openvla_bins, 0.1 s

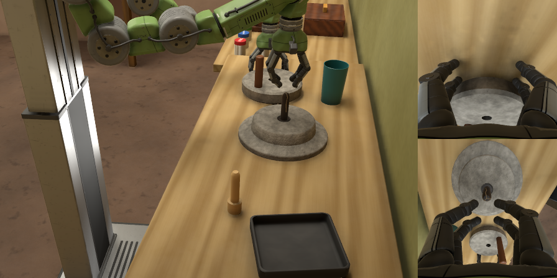R 215 -164 1256, 1 84 54, -100 1 1, 27, tips 18 -23 146, 18 20 145, -18 20 145, -18 -20 145. L 219 -249 1675, 1 90 44, 100 0 -1, 101, tips 18 59 146, 18 -58 147, -18 -58 147, -18 59 147. Base. Camera 1646, -1 -84 -54

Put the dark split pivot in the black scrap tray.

128 130 129 128 128 128 73 128 128 128 128 128 128 128 128 128 128 128 128 128 128 128 128 128 128 206 128 128 128 128 128 128 128 128 128 128 128 128 128 128 128
